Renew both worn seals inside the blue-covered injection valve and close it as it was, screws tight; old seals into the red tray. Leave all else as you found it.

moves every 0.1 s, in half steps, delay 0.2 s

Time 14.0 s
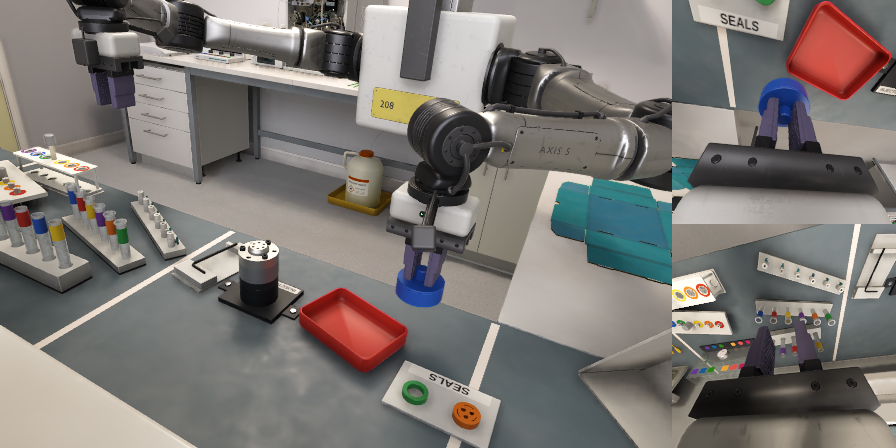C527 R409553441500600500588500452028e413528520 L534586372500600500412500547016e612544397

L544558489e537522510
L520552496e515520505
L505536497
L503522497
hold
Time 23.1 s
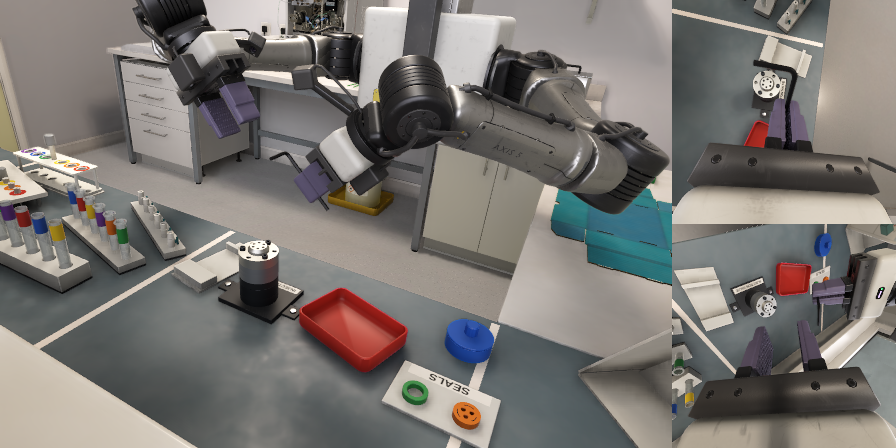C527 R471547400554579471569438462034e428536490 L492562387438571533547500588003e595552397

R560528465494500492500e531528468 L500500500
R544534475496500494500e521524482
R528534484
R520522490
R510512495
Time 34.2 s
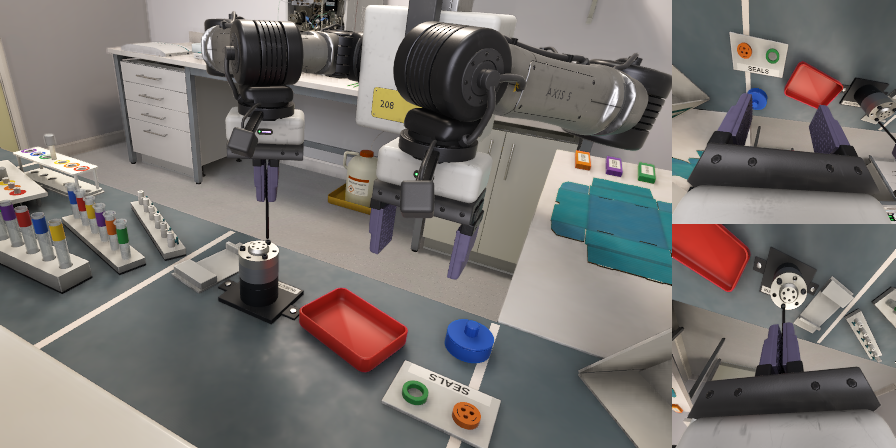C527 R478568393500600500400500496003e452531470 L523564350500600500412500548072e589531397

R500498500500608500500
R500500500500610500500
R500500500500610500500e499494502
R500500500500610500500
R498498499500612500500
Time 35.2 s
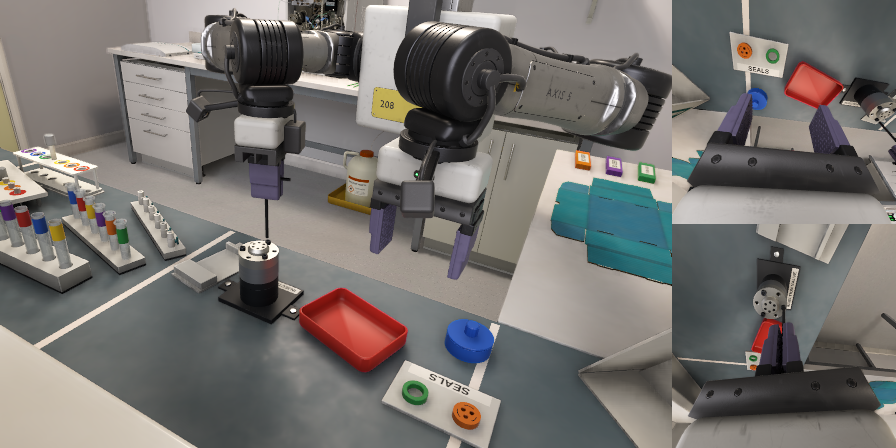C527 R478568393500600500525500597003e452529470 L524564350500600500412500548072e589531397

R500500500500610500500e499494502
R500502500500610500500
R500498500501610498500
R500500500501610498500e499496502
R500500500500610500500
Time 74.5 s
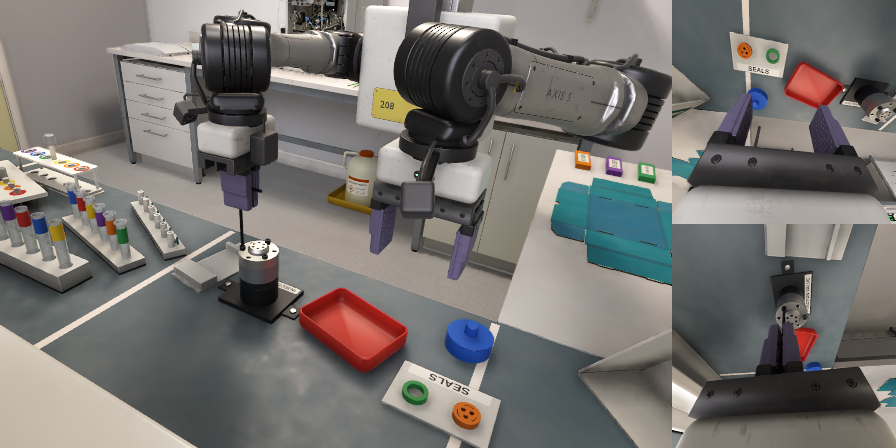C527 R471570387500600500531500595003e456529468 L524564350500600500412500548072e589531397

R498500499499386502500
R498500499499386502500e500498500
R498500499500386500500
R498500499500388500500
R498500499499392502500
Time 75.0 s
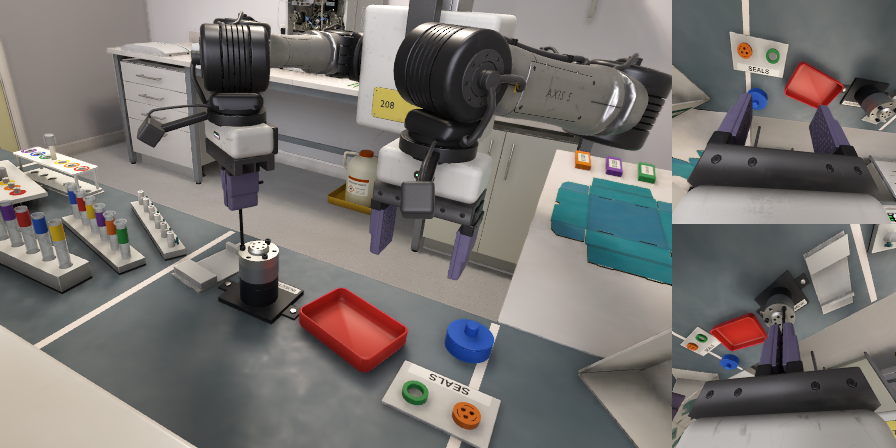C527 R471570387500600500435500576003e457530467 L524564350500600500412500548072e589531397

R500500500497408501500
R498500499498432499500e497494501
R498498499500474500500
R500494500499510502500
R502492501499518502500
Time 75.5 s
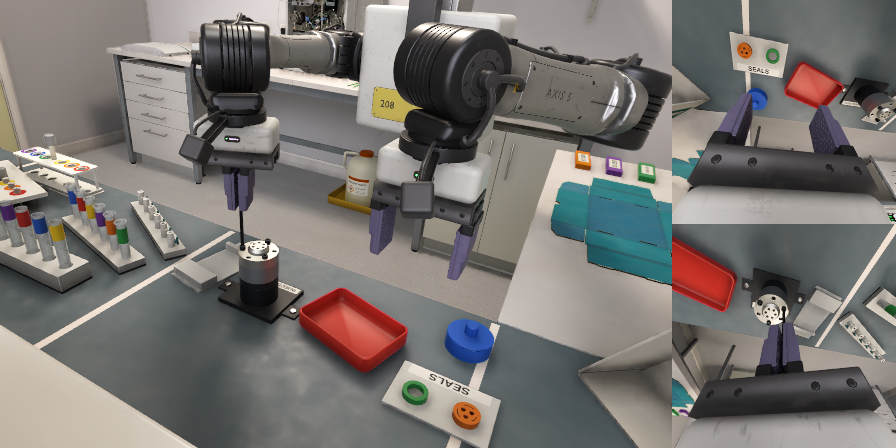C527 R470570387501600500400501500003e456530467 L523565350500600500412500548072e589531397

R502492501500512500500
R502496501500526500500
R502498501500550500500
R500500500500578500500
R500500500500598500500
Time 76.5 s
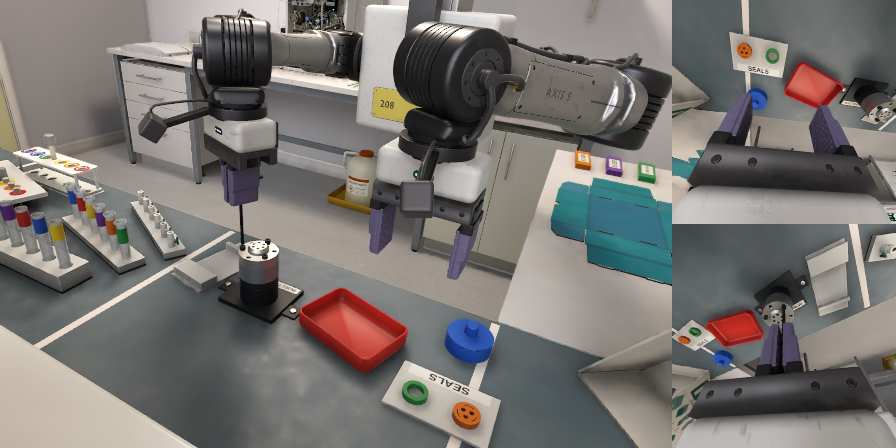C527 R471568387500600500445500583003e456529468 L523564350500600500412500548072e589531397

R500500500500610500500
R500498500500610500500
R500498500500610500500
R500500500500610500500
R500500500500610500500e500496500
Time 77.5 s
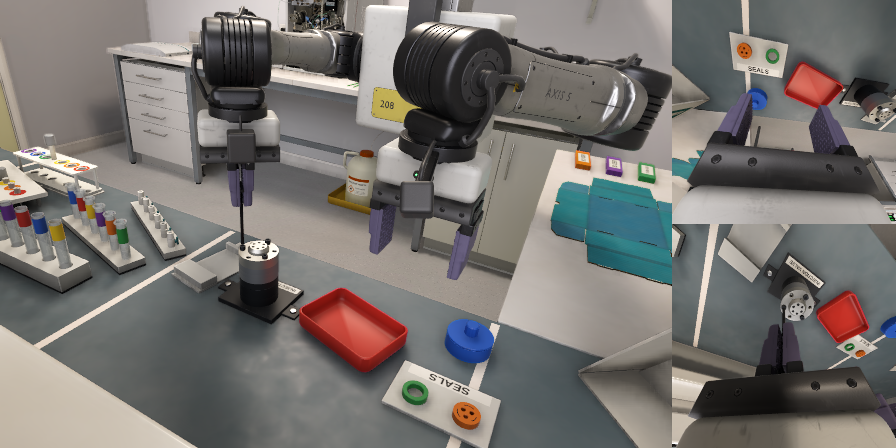C527 R471568387500600500599500516003e457528468 L523564350500600500412500548072e589531397

R500500500501610498500
R500500500501610498500e500496500
R500500500500610500500
R500500500500612500500
R500502500500610500500e499496502
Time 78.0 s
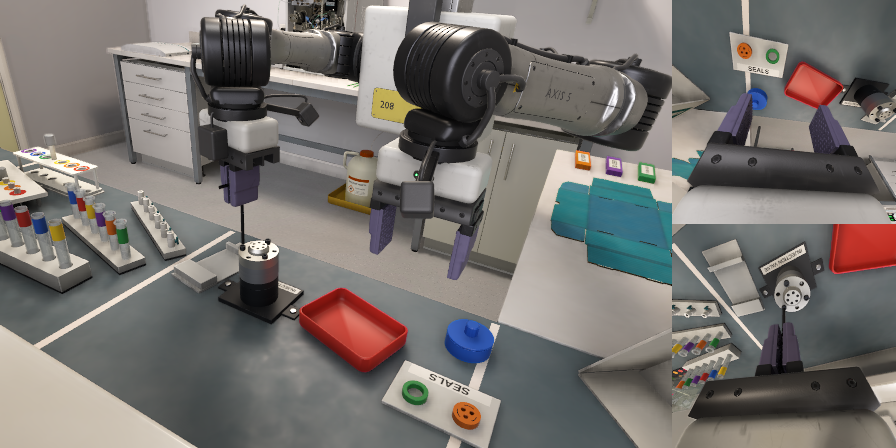C527 R471568387500600500567500426003e457527468 L523564350500600500412500548072e589531397

R500500500500610500500
R500498500500608500500
R500500500500592500500
R500500500500568500500
R498502499500538500500
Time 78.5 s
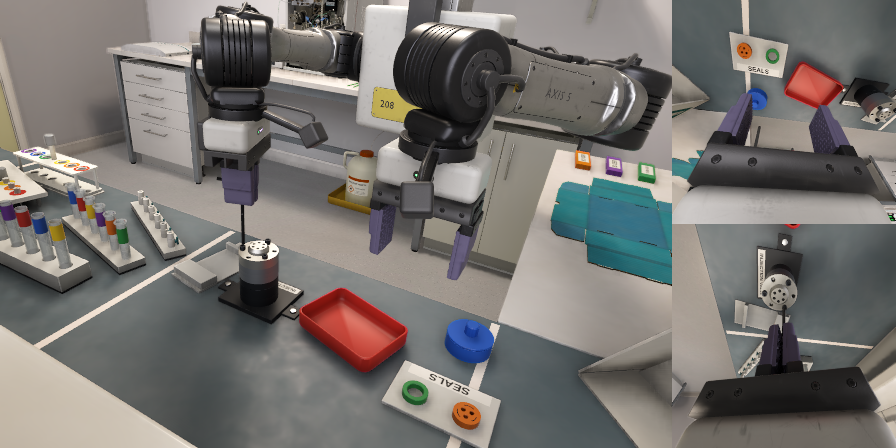C527 R471568387500600500474500403003e457526468 L523564350500600500412500548072e589531397

R498504499
R498508499e499498502
R500508500e500498500
R500506500e499500502
hold
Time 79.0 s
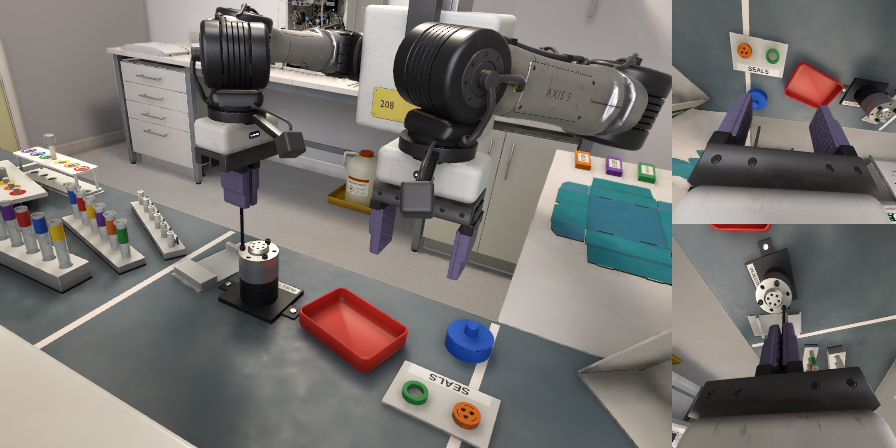C527 R470569387500600500445500416003e457526468 L523564350500600500412500548072e589531397

hold
R500500500500476500500
R500500500500448500500
R500500500500420500500
R500500500500402500500e500500500
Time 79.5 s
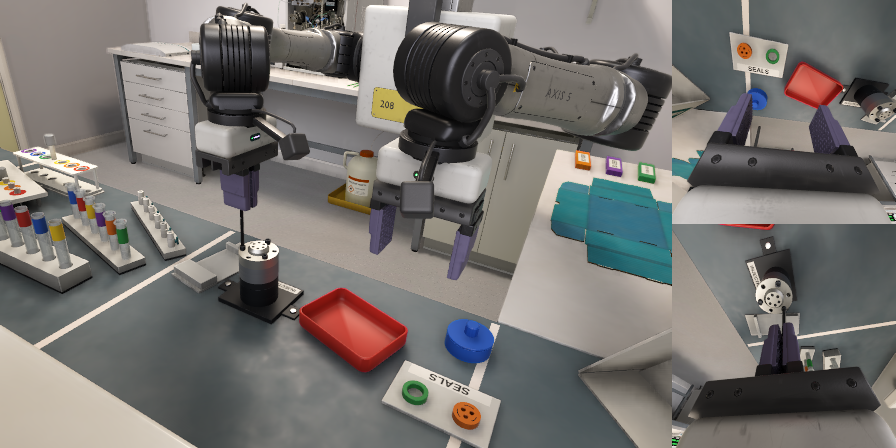C527 R470570387500600500455500411003e457526468 L523564350500600500412500548072e589531397

R500500500500392500500
R500500500500390500500
R500500500500390500500
R500500500500390500500e499502502
R500500500500390500500
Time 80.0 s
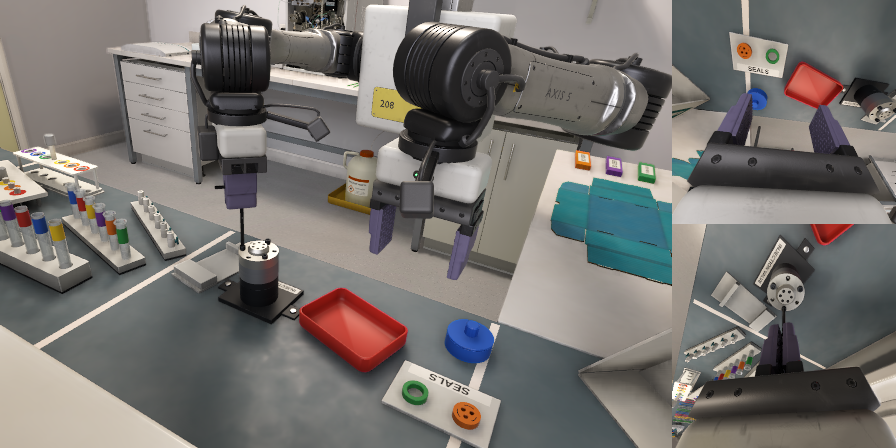C527 R470570387500600500543500410003e457527468 L523564350500600500412500548072e589531397

R500500500500390500500
R500500500500390500500e499502502
R500500500500390500500
R500500500500390500500
R500500500499390502500e499500502
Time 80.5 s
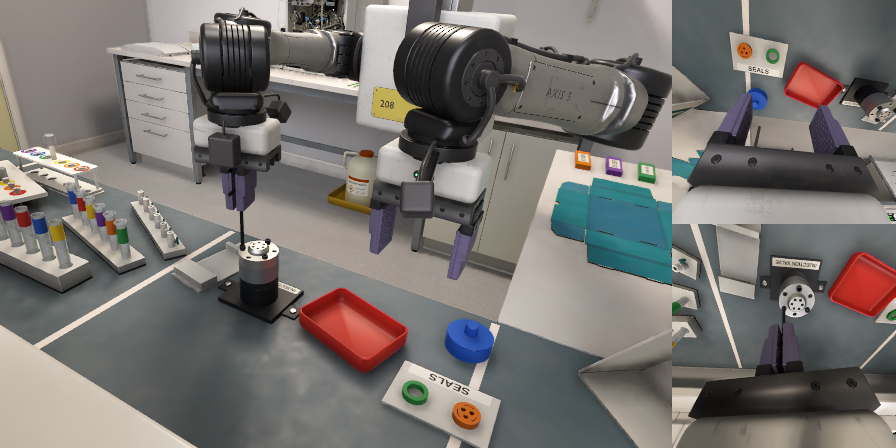C527 R470570387500600500599500487003e457528468 L523564350500600500412500548072e589531397

R500500500499390502500
R498500499500390500500
R498500499500390500500e500500500
R498500499500390500500
R500500500499388502500
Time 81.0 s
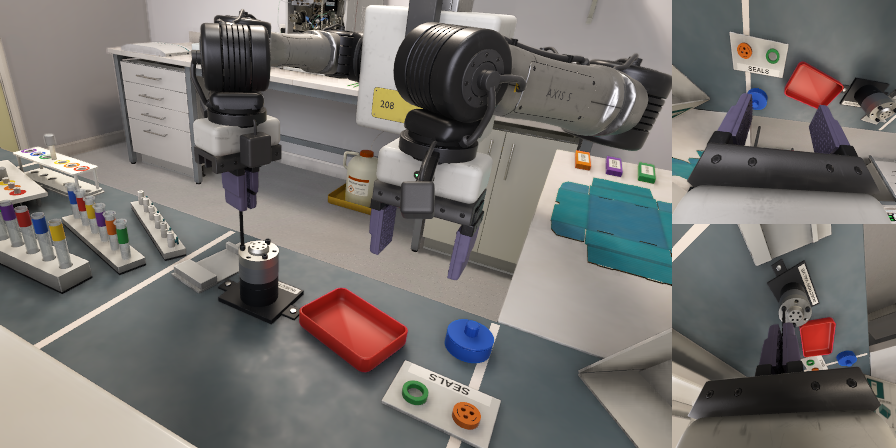C527 R471570387500600500565500576003e457529467 L524564350500600500412500548072e589531397

R500500500499390502500
R497500501500390500500e499496502
R497500501500390500500
R498500499500390500500
R500500500499392502500
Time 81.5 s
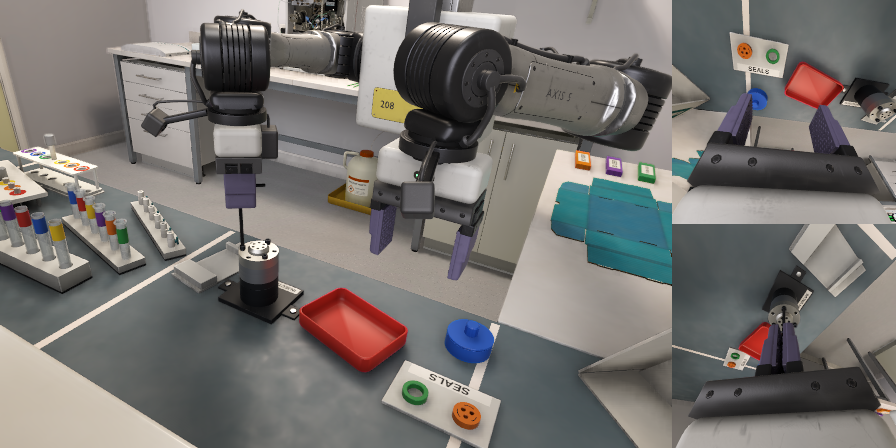C527 R470570387500600500471500596003e457529467 L524565350500600500412500548072e589531397

R500500500499408502500
R500500500500432500500
R500500500500462500500
R500500500500486500500e499494502
hold
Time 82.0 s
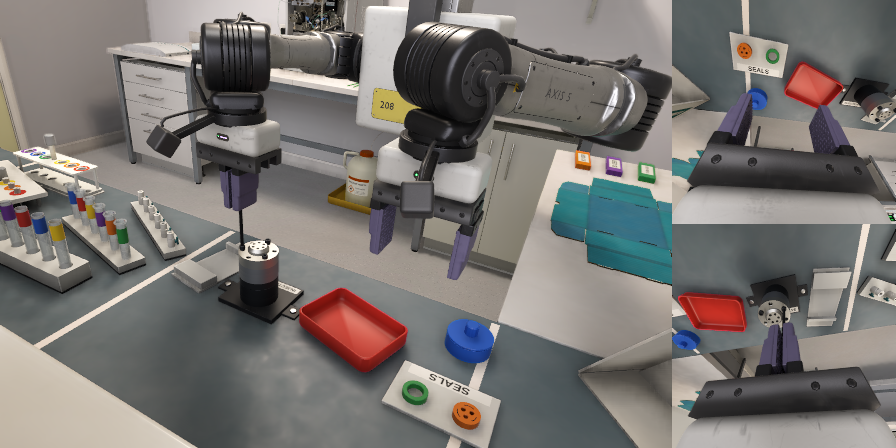C527 R470570387500600500411500546003e457530467 L523564350500600500412500548072e589531397

hold
R500498500500512500500
R500496500500522500500
R500492500500518500500
R500490500
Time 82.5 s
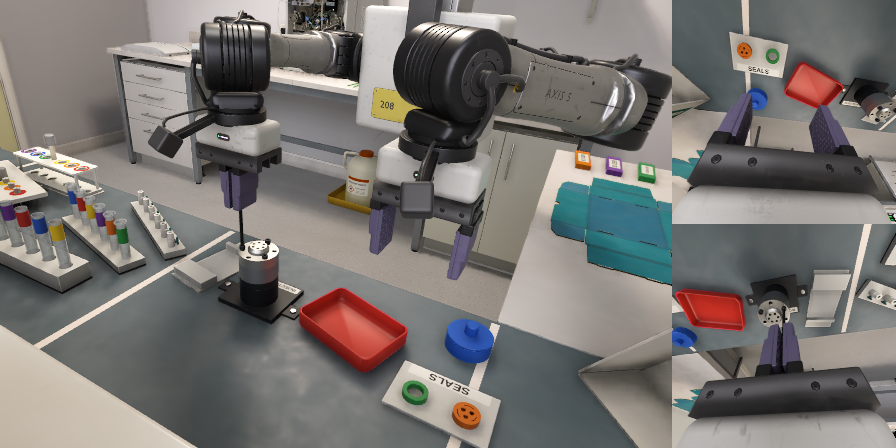C527 R470569387500600500413500549003e457530467 L523564350500600500412500548072e589531397

R500486500
R500482500500504500500
R500486500500524500500
R500494500500550500500
R500500500500578500500e500496500
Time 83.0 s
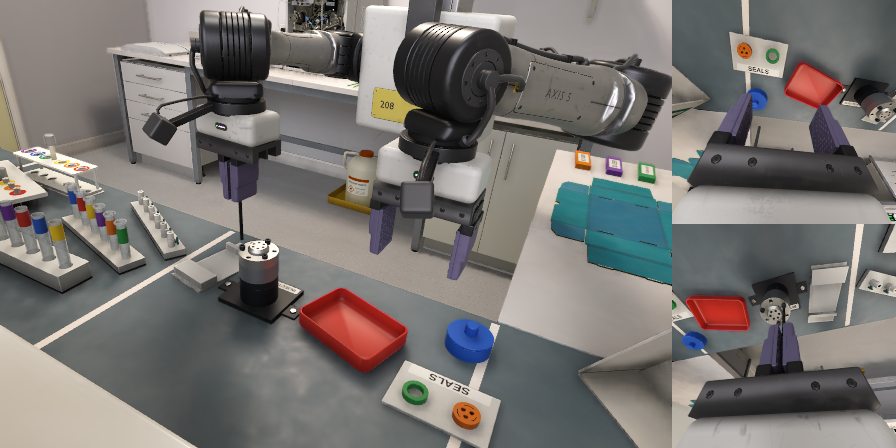C527 R470566387500600500417500556003e457528467 L523564350500600500412500548072e589531397

R500500500500600500500
R500500500500610500500
R500500500500610500500e500496500
R500500500500612500500
R500500500500612500500
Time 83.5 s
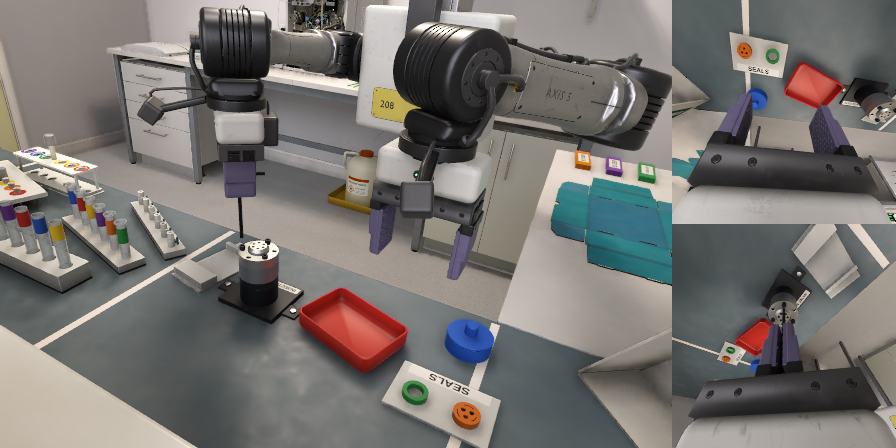C527 R470566387500600500473500596003e457528467 L523564350500600500412500548072e589531397

R500502500500612500500e499500502
R500500500500610500500
R500498500500612500500e502492501
R500500500501612498500
R500500500500612500500
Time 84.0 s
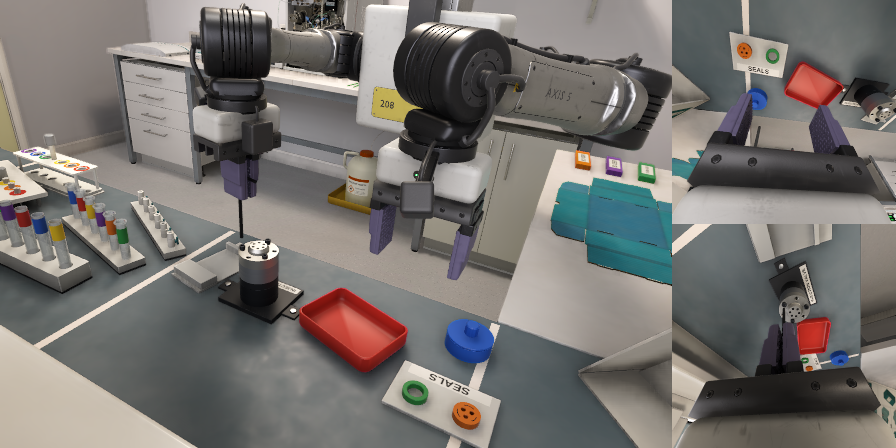C527 R470566387500600500574500567003e457527468 L523564350500600500412500548072e589531397

R500500500500610500500
R500500500500610500500e499496502
R500500500500612500500
R500500500500612500500e502490501
R500500500500612500500
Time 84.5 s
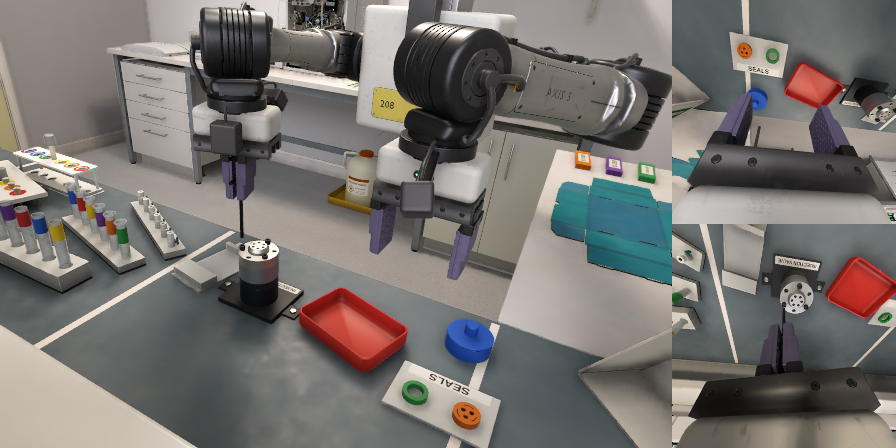C527 R470566387500600500596500473003e457526468 L523564350500600500412500548072e589531397

R500498500500612500500
R500500500500610500500
R500502500500610500500e499496502
R500500500498612499500
R500498500498612499500
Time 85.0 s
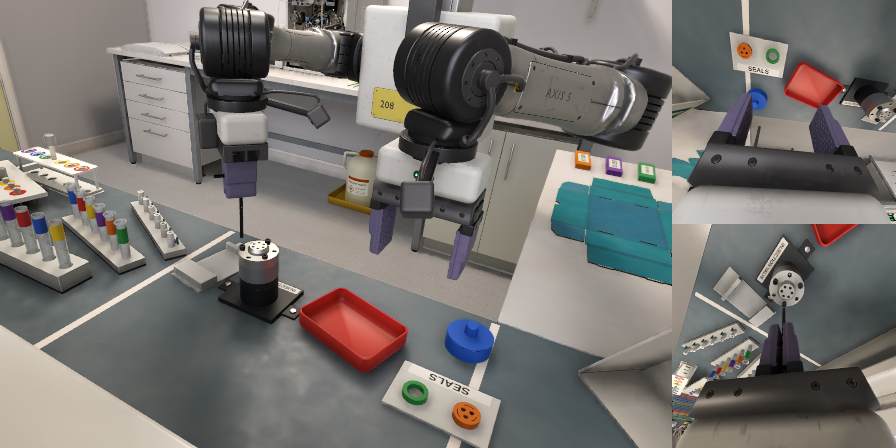C527 R470566387500600501529501404003e458525468 L523564350500600500412500548072e589531397

R500500500500608500500e502492501
R500500500500592500500
R501498498500570500500
R505498497500544500500
R510498495500524500500
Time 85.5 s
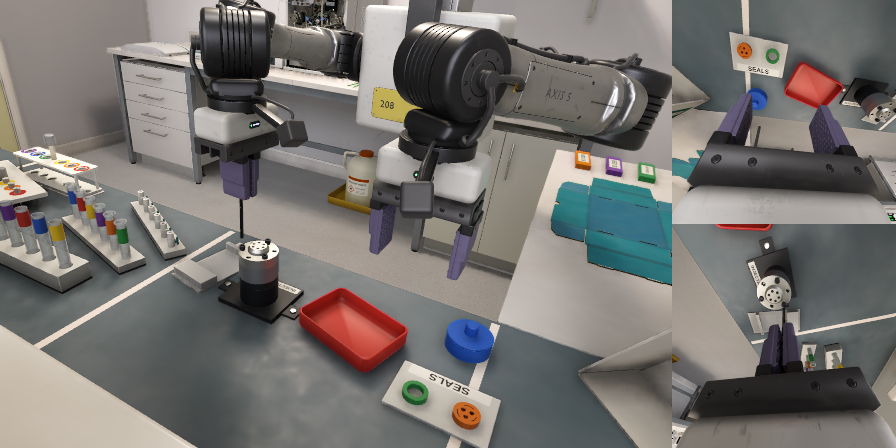C527 R470566387500600500441500419003e458524468 L523564350500600500412500548072e589531397

R520496490500520500500
R530494485500526500500
R533496482500530500500
R531496483500528500500
R520496490500520500500
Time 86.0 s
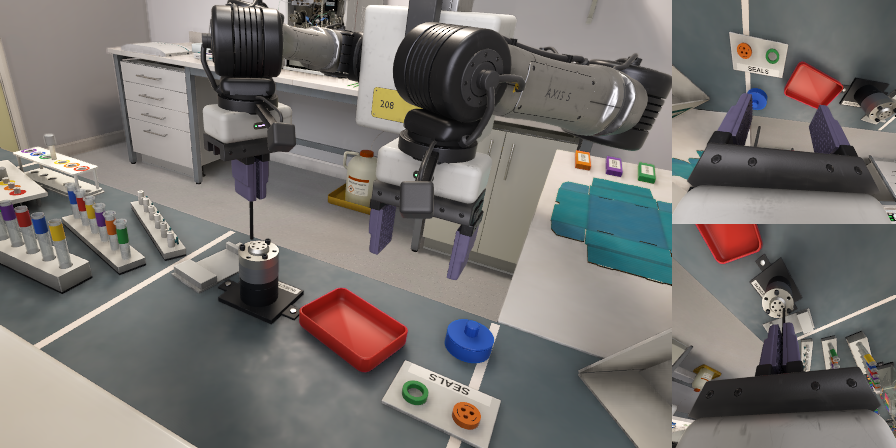C527 R475565385500600500422500437003e462524466 L523564350500600500412500548072e589531397

R510496495
R503498499500502500500
hold
hold
R503506499
R503512499
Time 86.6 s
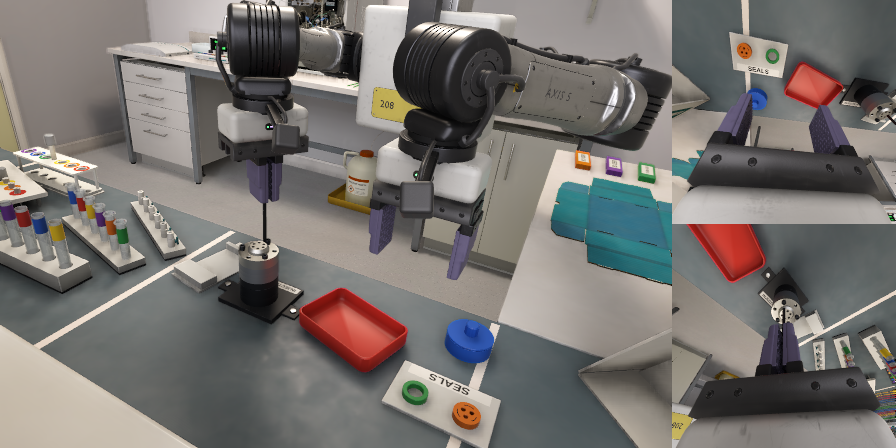C527 R479564383500600500415500447003e467524463 L523564350500600500412500548072e589531397

R501518498
R497522501
R497520501
R500514500
R500510500
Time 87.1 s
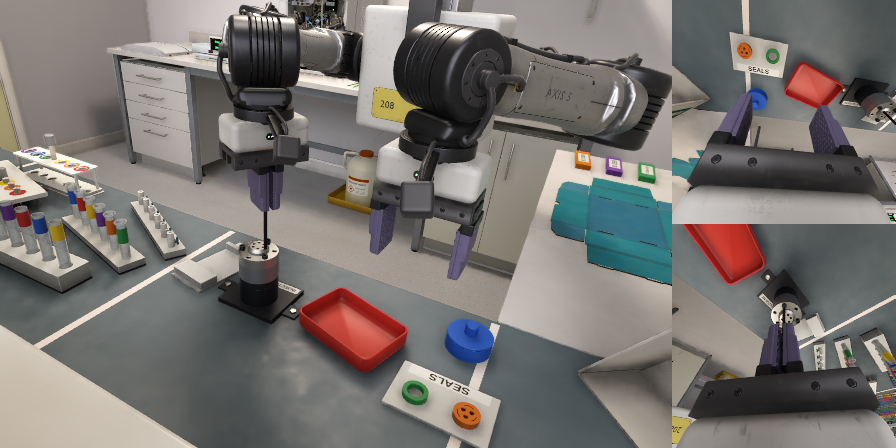C527 R479568382500600500415500447003e467526463 L523564350500600500412500548072e589531397

R500510500
hold
hold
hold
R500502500500476500500
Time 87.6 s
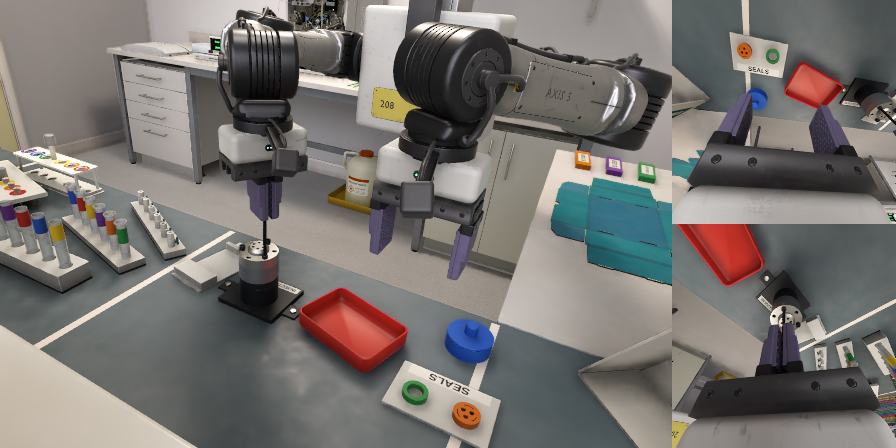C527 R479570383500600500415500447003e466527463 L523564350500600500412500548072e589531397

R500500500500448500500
R500500500500418500500e502494501
R500500500500398500500
R500500500500388500500
R500500500500388500500
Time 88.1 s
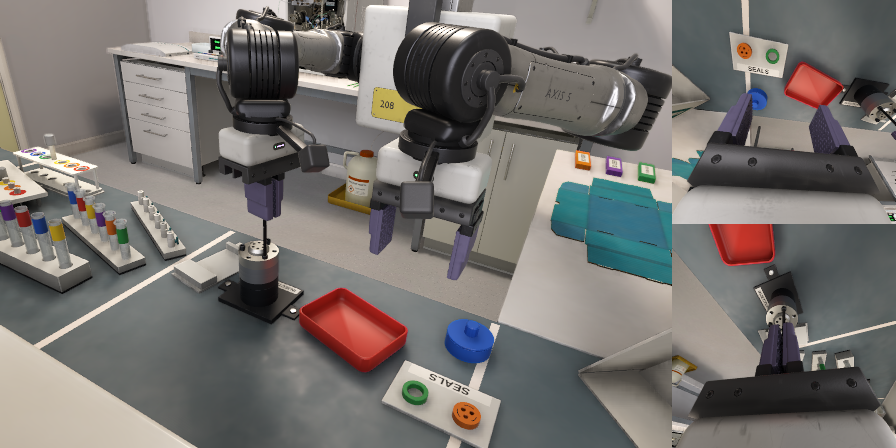C527 R479570383500600500445500416003e466527463 L523564350500600500412500548072e589531397

R500500500500386500500
R500500500500386500500e499498502
R500500500500386500500
R500500500500388500500
R500500500500388500500
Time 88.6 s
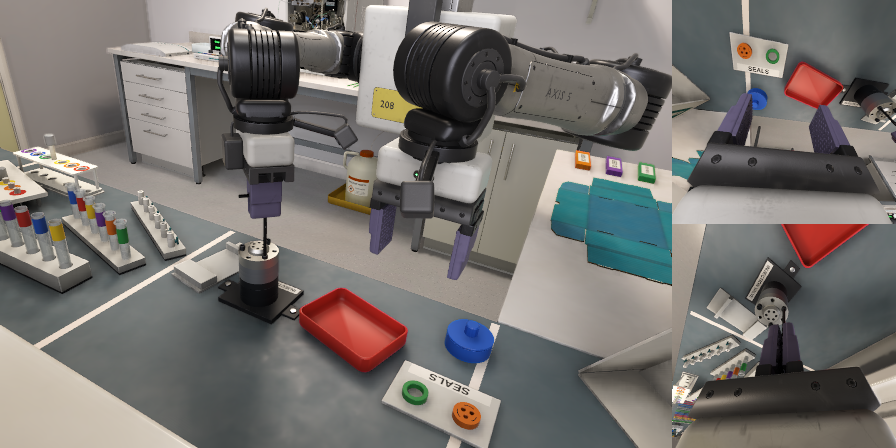C527 R479570383500600500543500410003e466528463 L523564350500600500412500548072e589531397

R500500500500386500500
R500500500500386500500e500498500
R500500500500386500500
R500500500500386500500
R500500500500386500500
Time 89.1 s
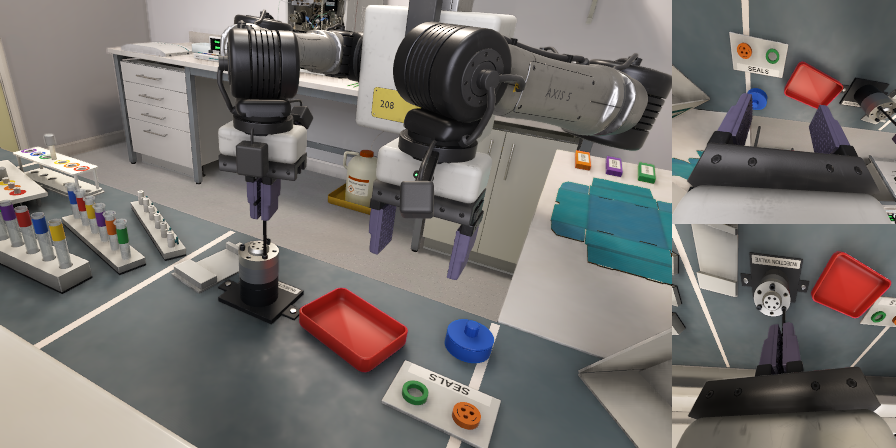C527 R479570383500600500599500490003e466529463 L523564350500600500412500548072e589531397

R500500500500388500500e499500502
R500500500500388500500
R500500500500386500500
R500500500500386500500
R500500500500388500500e503498499
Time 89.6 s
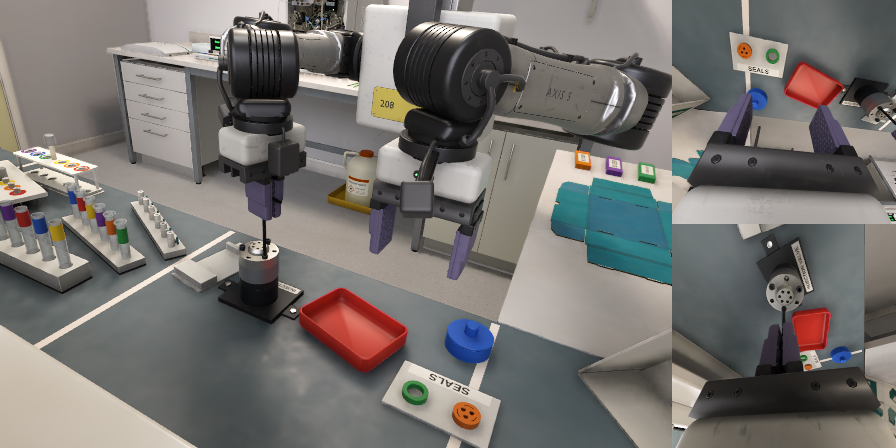C527 R479570383500600500560500580003e466529463 L523564350500600500412500548072e589531397

R500500500500388500500
R500500500498386499500
R500500500498386499500
R500500500500386500500e500498500
R501500498500386500500
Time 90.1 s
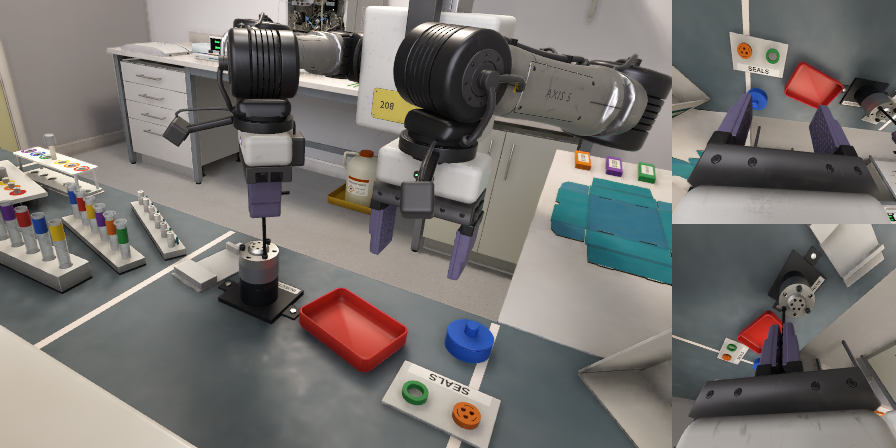C527 R479570383500600500463500593003e466530463 L523564350500600500412500548072e589531397

R500500500500386500500
R500500500498390499500
R500500500498408499500e495498503
R500500500500432500500
R501498498500474500500
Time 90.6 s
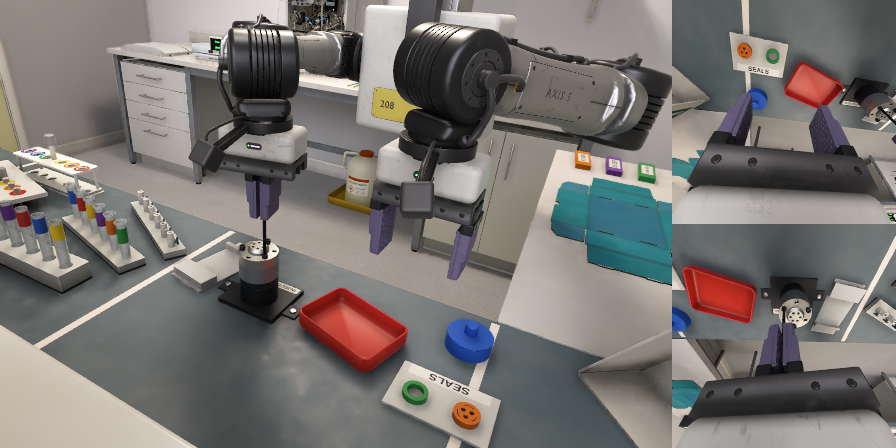C527 R479570383500600500402500519003e466530463 L523564350500600500412500548072e589531397

R500494500500510500500
R498492499500518500500
R496492501500512500500
R497496501500526500500
R499498502500550500500
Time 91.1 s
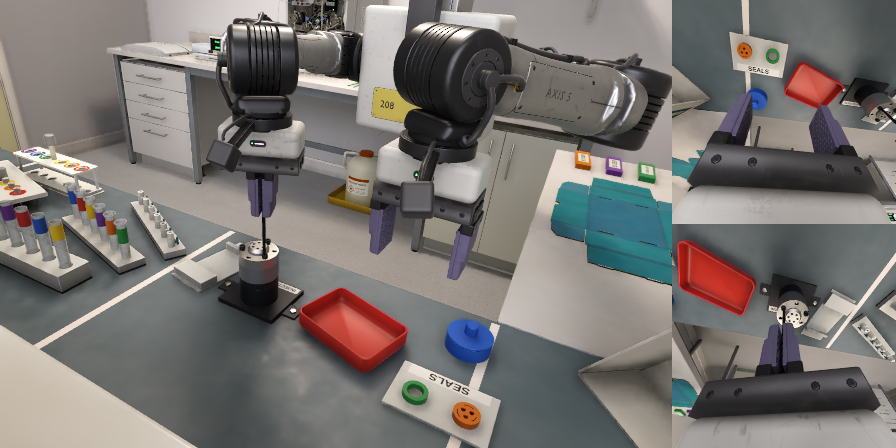C527 R479569383500600500400500507003e466529463 L523564350500600500412500548072e589531397

R500500500500578500500
R500500500500598500500e500494500
R500500500500608500500
R500500500500610500500
R500500500500610500500
